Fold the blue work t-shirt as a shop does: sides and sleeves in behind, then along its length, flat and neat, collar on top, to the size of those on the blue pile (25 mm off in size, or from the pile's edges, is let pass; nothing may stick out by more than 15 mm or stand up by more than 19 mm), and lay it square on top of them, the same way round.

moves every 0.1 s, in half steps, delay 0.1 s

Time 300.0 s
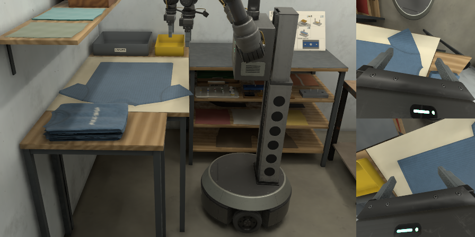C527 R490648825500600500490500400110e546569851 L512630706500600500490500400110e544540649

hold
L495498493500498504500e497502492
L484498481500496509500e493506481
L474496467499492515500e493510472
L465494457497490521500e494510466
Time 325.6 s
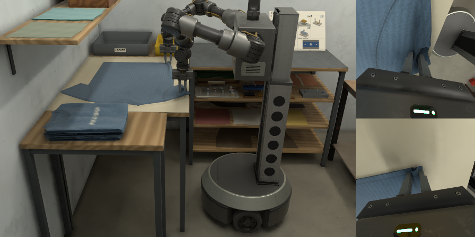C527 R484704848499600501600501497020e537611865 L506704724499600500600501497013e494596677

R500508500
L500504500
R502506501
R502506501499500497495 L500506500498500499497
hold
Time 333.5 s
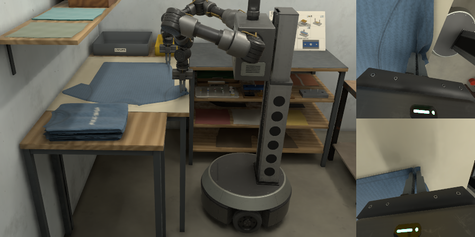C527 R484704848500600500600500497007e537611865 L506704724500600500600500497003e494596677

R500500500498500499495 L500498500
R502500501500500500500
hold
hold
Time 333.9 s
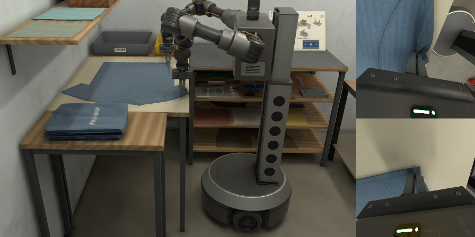C527 R484704849501600500600499497004e537611865 L506704724500600499600500497003e495596678

hold
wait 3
R503500499 L503498499
R504498500 L504496500
R509496500 L509494500
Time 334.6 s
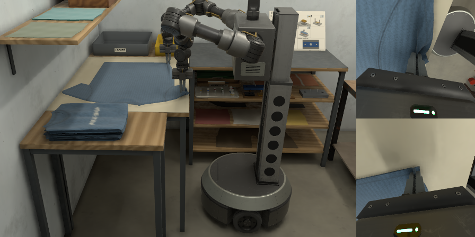C527 R484704848501600500600499497003e537611866 L506703724500600500600500497003e495595678

R511494501 L512492499
R515494501 L514490498
R518492500 L516488499
R521492499 L520488501
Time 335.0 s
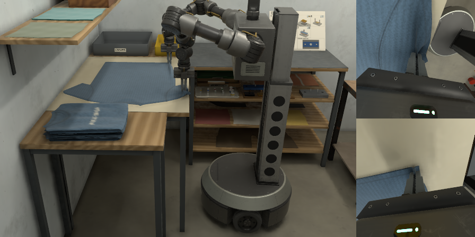C527 R487703849501600500600499497003e540610867 L509701724500600500600500497003e495594678

R521490499 L522486500
R524492501 L525486499
R527492500 L525486499
R529492499 L529486500
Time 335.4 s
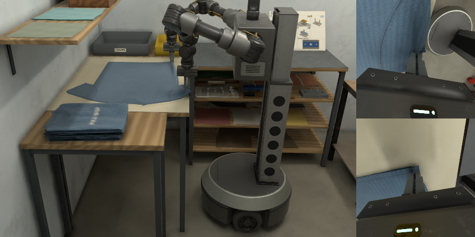C527 R492701848500600500600500497003e544610870 L513699724500600500600500497003e496591679

R531490499 L531486499
R532490498 L534486499
R534492499 L532486498
R536492499 L534488499
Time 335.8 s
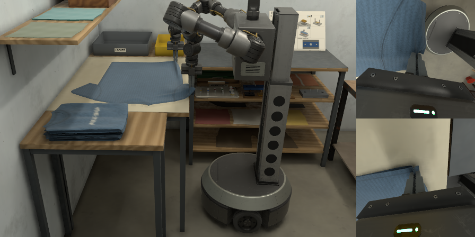C527 R498699848500600500600500497003e549609873 L520696724500600500600500497003e498589680

R536492499 L534488499
R537492498 L536490499e511484519
R538494498 L538490500
R538494498 L537490498
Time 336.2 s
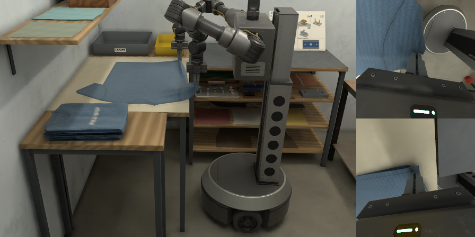C527 R505698848500600500600500497003e555609876 L527694724500600499600500497003e500586684

R536496499 L536490499
R534496499e524494509 L534492499
R534496499e524496509 L534494499
R533496500 L531496499
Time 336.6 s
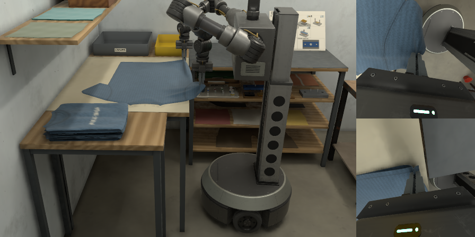C527 R512697848500600500600500497003e560609879 L533692723500600500600500497003e502584688

R531496499 L529496499
R527498500 L525496499
R522498500 L521496499
R518498500 L518498500
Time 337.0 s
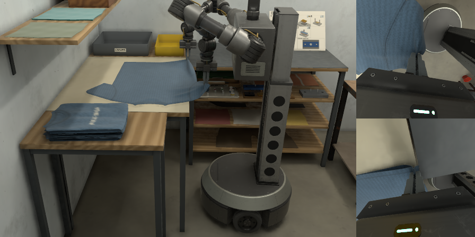C527 R518696848500600500600500497003e565610881 L539691723500600499600500497003e503583691

R513498500 L513498500
hold
R503500499
hold
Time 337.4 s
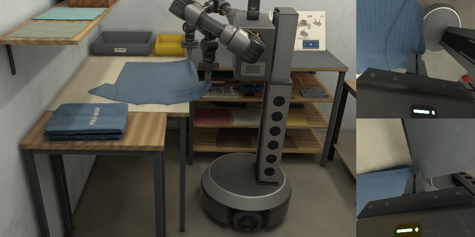C527 R520696848501600500600499497003e566611881 L540691723500600499600500497003e504583692

hold
hold
L502500501
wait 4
R500498500 L498494499501500498500
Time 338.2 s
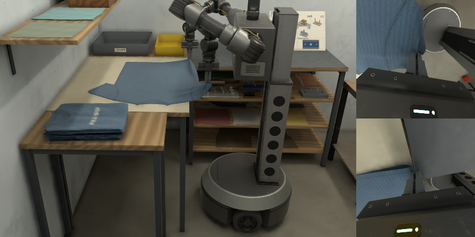C527 R520696848501600500600499497003e566611881 L540691723500600499600500497003e504583693

R497496501499500497500 L494488499
R496494500 L492482498501500498500
R496492498500500496500 L489480499499500497500
R496492498 L487476500500500496500
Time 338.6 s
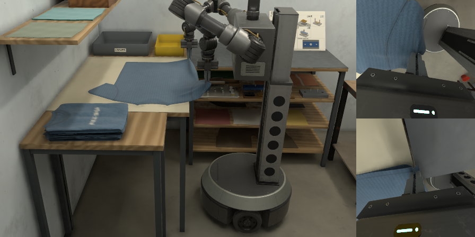C527 R519695848502600499600498497003e565610881 L539688723502600500600498497003e504581689

R494492499502500496500 L484474501500500496500
R493492501500500496500 L482474500500500496500
R494492499500500496500e485482490 L479474499500500496500e503480466
R493492501500500496500e486476489 L474472499500500496500
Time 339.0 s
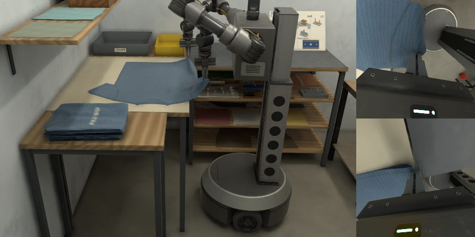C527 R518694848505600500600495497003e563608879 L535683724505600500600495498003e504577682

R491490500501500494500e480474486 L471470500500500496500
R489490499499500493500 L469470501501500494500
R487490498501500494500 L464470501499500493500
R487492500501500494500 L460472501499500493500
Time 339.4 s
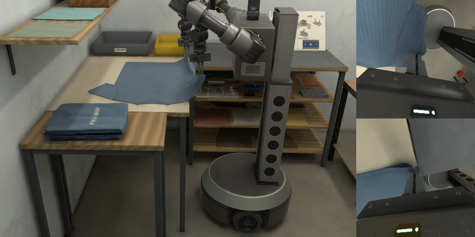C527 R516692848509600500600491497003e559604877 L529677724509600500600491498003e504575674

R487492500501500494500 L457474502499500493500
R487492500499500493500 L453476500501500494500
R487492500499500493500 L451478501501500494500
R485494499499500493500 L449480500501500494500
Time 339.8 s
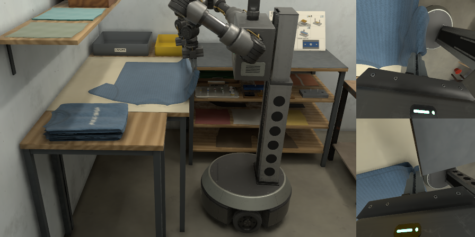C527 R513690848514599499599486498003e554602874 L520672724514599500599486498003e504574668

R485496499501500494500e474484481 L446484501499500493500
R484496501502500492500e471478477 L445488500499500493500
R482496500500500491500e469480476 L442492501499502493500
R482498500499500493500e472490480 L442498501501502494500
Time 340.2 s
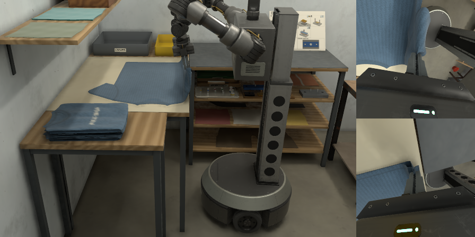C527 R509690848519598499598481497003e549599870 L509669724519598499598481497003e503575666

R482500500499500493500e472494480 L439500502501500494500
R484500501501500494500 L439504502499500493500
R482500500502500492500 L440508500499500493500
R482504500502500492500 L443514499499500493500
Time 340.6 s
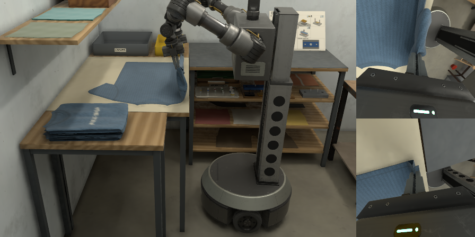C527 R506690848524597499597476497003e543598866 L496670725524597499597476497003e502577669

R483506498500500491500 L444518502501500494500
R485506499499500493500 L445520503501500494500
R487506500499500493500 L450524503501500494500
R486506502501500494500 L453526500499500493500
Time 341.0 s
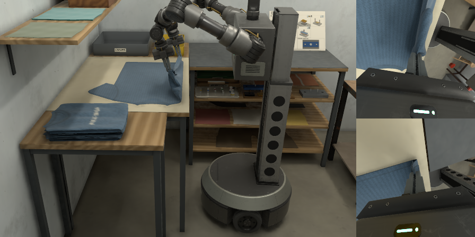C527 R503691848529596499596471498003e537599862 L485674725529596499596471497003e500582675

R485506499501500494500 L455528501499500493500
R487508500499500493500 L458530500501500494500
R489510499500500491500 L462532502501500494500
R489510499501500494500 L467534500501500494500
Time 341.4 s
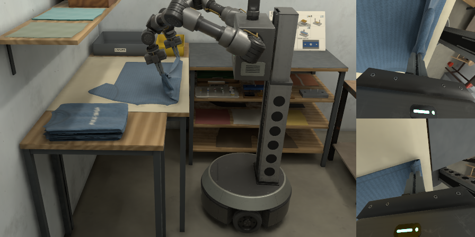C527 R500693848534594499594466498003e531601857 L477680725534594499594466497003e498589682

R489510499501500494500e475498473 L471534501500500496500
R490508502501500494500e476494471 L473536500500500496500
R491508500501500494500e477500474 L478534500500500496500
R491508500500500496500e481506480 L480534499500500496500
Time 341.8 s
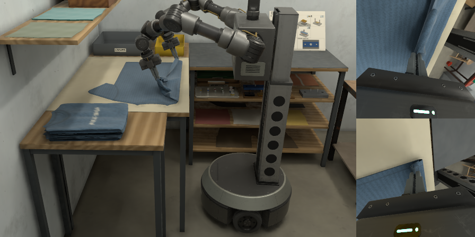C527 R498695848538593499593462497003e527601852 L471687725537593499593463497003e497596688

R494510499500500496500 L484532501500500496500
R496508500500500496500 L487530500500500496500
R496508500500500496500 L489528499500500496500
R496506500500500496500 L492526498500500496500
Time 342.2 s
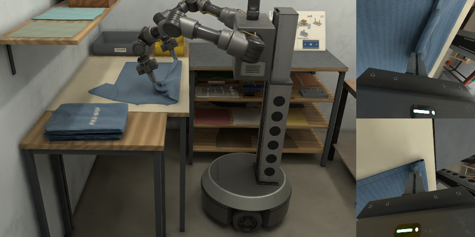C527 R496696848540592499592460498003e523603849 L468693725540592499592460497003e496604693

R496506500 L494522499
R498506499502500496500 L496520500499500497500
R500506500 L497516501499500497500
R500504500499500497500
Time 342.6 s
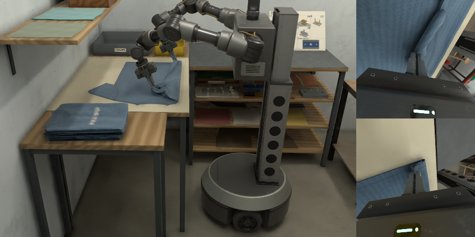C527 R496698848542591499591458497003e521604847 L467697726542591499591458497003e496608695

hold
L500500500
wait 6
L501500498
hold
hold
hold
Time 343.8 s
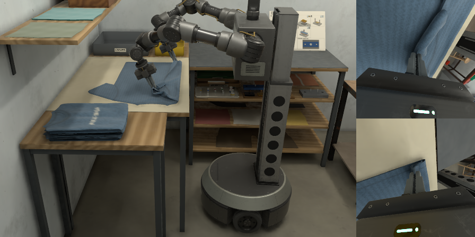C527 R496698848543590499590457498003e521605846 L467698725542591499591458497003e496609695

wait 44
R498504499 L498504499
R496508500 L497508501
R496510500 L496510500e499522511
R496508500 L496508500e498526513
Le502524514
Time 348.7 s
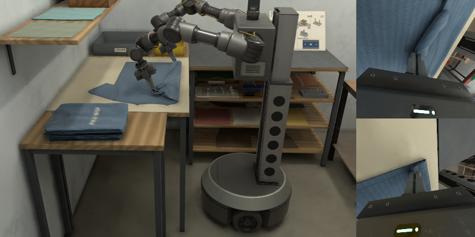C527 R495699848543590499590457498003e520606846 L466699725542591499591458497003e496612697

L500502500e503524517
Le506526520
R500500500500500500517 L500500500500500500517e506526520
R496498500 L496498498e500504504
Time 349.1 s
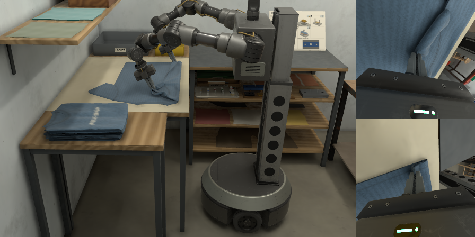C527 R495700848543590499590457498003e520606845 L466700726542591499591458497003e497617700

R491496500500500500532 L496498498500500500528e496478485
R489494499 L496496498e493472481
R490494497 Le497486492
R494496499
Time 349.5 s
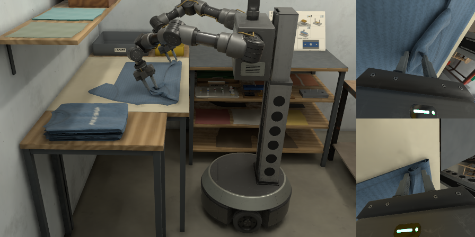C527 R493699848543591499590457498035e518606843 L465699725542591499591458497035e496613698

L502500501
R499500502
hold
hold
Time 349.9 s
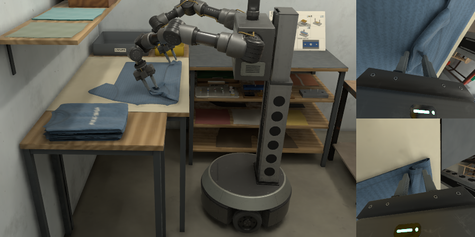C527 R492699849543590499590457498035e518606843 L465699726542591499591458497035e496613698

R498500499501500512508 L503502504499500511509
R494502499501502525517 L505500507500500522518
R494498499502502532500 L507494508501500529500
R495496497501500534519 L507490508501500531511
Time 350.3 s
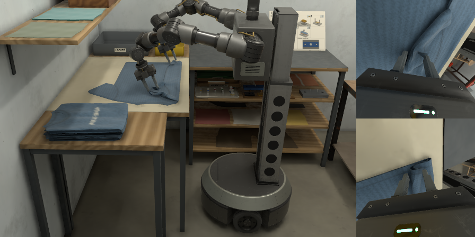C527 R491699849533594499594467497049e525604852 L466700726533594499594467497053e494609690

R491496496500500533500 L507492508501500531500
R490496497501500531509 L506494510501500531509
R492496498501500531500 L506492510501500531500
R492494498501500531500e559514553 L506492510501500531500
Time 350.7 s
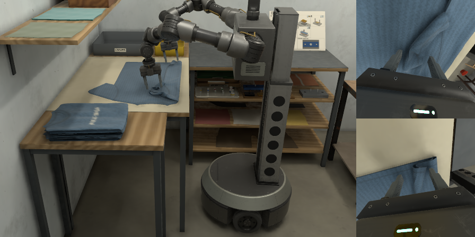C527 R490698848511599500599489497070e537602863 L467698728512599500599488497070e493603681

R496494498501500531500e561526554 L508494506502500532500
R500496500501500531500 L509500504502500532500
R501498498500500533500 L507502503501500534500
R502498496500500533500 L507504503500500533500
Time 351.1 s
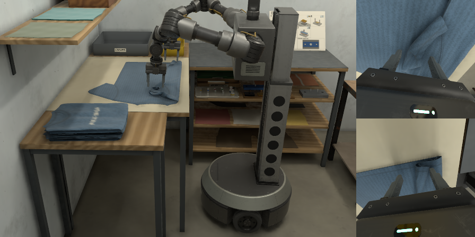C527 R489697848489599501599511497070e549607873 L469697730489599501599511497070e493599677

R504498497501500534500e566538543 L509504504500500533500
R503496499501500531500 L507502503501500531500
R496500500501500521500 L496502503501500521500
R487500500 L482502500
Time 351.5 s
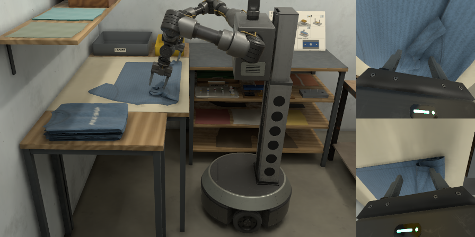C527 R489697847467594501594533497070e560613879 L470698730467594501594533497070e494598679

R481502498 L473504496
R479502499 L471502495
R482502500 L474500499
R484502501 L475500501
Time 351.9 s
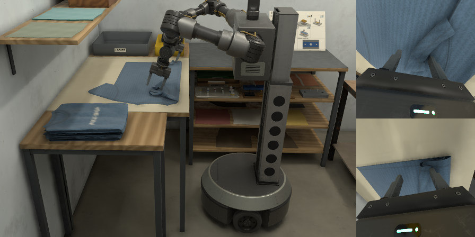C527 R486697847466594502594534497070e557613878 L465698730466594501594534498070e494599679

R484502501499500502500 L476502499
R480502499 L474502499
R480502499 L470500497
R479500499 L470500499
